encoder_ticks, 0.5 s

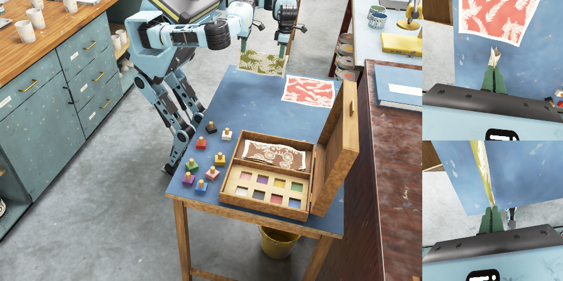R joints 129 1 -88 101 -78 89 -95, 363 84 191, 0 0 -100, 26 -96 0, 2. L joints 120 27 -81 88 -88 100 -104, 547 130 190, 0 0 -100, 26 -97 0, 2. Torso joints 396. Base. Camera 1034 -1332 996, -38 63 -67, 85 52 0
3519,2054,1044,3197,1160,3065,971,2,3411,2360,1126,3048,1044,3187,863,2,396,0,0,2048

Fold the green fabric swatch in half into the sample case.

3519,2056,1044,3199,1160,3065,971,4,3411,2358,1126,3047,1044,3188,864,4,396,29,-47,2048
